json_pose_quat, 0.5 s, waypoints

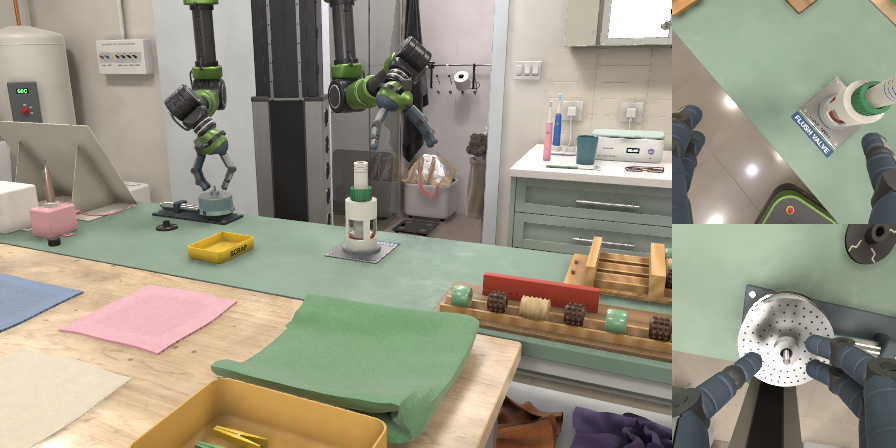R 383 -94 101, 0 0 -100, 3 -100 0, 35, tips 0 -27 145, 12 26 146, -12 25 146. L 486 433 239, 44 23 -87, 47 -88 0, 126, tips 0 75 145, 12 -74 147, -12 -74 147. Base. Camera 1931 543 465, -94 -18 -28, -18 98 -2
{"right": {"position": [0.383, -0.094, 0.101], "rotation": [0.001, -1.000, -0.013, 0.001], "gripper": 0.035, "thumb": [0.000, -0.027, 0.145], "index": [0.012, 0.026, 0.146], "middle": [-0.012, 0.025, 0.146]}, "left": {"position": [0.486, 0.433, 0.239], "rotation": [0.064, -0.938, -0.232, -0.250], "gripper": 0.126, "thumb": [0.000, 0.075, 0.145], "index": [0.012, -0.074, 0.147], "middle": [-0.012, -0.074, 0.147]}, "base": [0.000, 0.000, 0.000]}

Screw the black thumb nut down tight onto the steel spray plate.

{"right": {"position": [0.426, -0.152, 0.163], "rotation": [0.026, -0.990, 0.105, -0.088], "gripper": 0.038, "thumb": [0.000, -0.028, 0.145], "index": [0.012, 0.027, 0.146], "middle": [-0.012, 0.027, 0.146]}}
